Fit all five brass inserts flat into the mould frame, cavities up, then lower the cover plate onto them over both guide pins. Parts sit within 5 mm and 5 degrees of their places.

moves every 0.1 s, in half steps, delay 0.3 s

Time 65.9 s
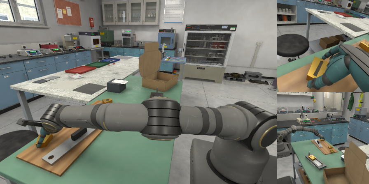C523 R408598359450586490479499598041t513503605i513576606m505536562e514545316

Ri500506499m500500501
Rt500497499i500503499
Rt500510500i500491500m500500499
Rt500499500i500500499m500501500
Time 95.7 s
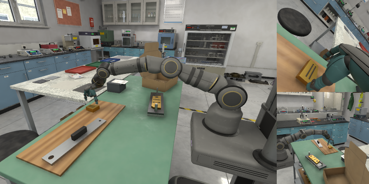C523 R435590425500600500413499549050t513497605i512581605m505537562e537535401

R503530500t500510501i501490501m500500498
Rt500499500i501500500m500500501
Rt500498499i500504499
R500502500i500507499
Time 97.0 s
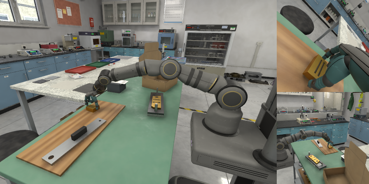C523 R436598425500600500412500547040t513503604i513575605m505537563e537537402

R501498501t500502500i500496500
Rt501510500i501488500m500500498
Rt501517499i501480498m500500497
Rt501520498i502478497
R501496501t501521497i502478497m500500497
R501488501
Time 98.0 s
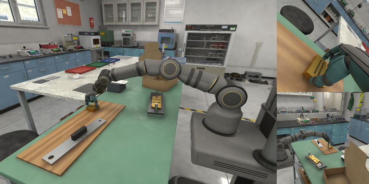C523 R436598425500600500412500547033t513508605i513570606m505537559e537537402

R501442501
hold
Rm500500498
hold
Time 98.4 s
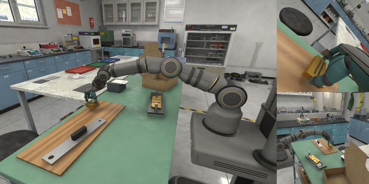C523 R436591425500600500412500547033t513508605i513570605m505537556e537535401

hold
R528488511500504500500
R552486523500512500500
R571484531500526500500
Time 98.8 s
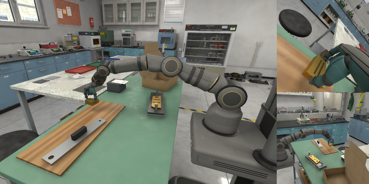C523 R436587425500600500412500547033t513508605i513570605m505537554e537534401

R575490533500538500500e542426498
R568494529500546500500
R561496528500548500500
R555494525500550500500
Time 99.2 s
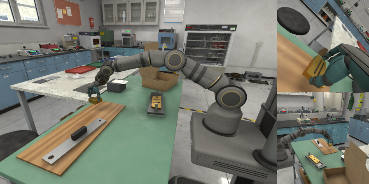C523 R441586428500600501414499552033t513508605i513570605m505537554e542526402

R554494524500550500500
R552494525500550500500
R554494524501550499500
R554494524501550499500
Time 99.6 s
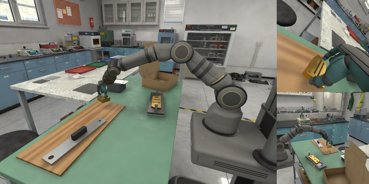C523 R452586432500600500431499572033t513508605i513570605m505537554e546518400

R554494524501550499500
R554494524500550500500
R552496525499550499500
R552496523499550499500
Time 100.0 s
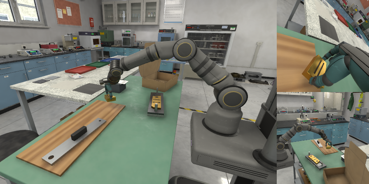C523 R460586436500600501453499588033t513508605i513570605m505537554e548515396

R552496525500550500500
R554494524500550500500
R554494524501548499500t500522497m500501499
R554494524500548497500
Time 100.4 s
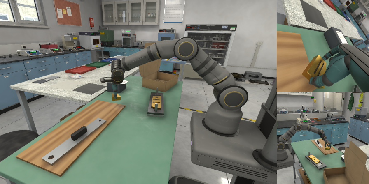C523 R469586440500600500479500598033t513508605i513570605m505537554e548513394

R552496523499550499500
R552496523500550500500
R552496525500550500500
R554496524500550500500
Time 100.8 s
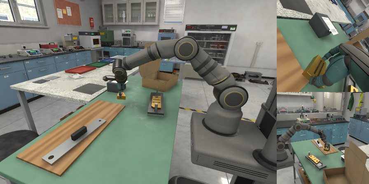C523 R477586444501600501507499600033t513508605i513570605m505538553e548513394

R552496525500550500500
R552496523499550499500
R552496523499550499500
R554496524499550499500
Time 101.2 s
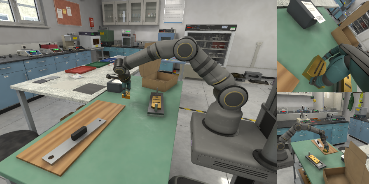C523 R485586448501600500534500594033t512508605i513570605m505538553e548514395

R554496524500548500500
R552494525500548500500
R551494524500548500500
R551496524500550500500
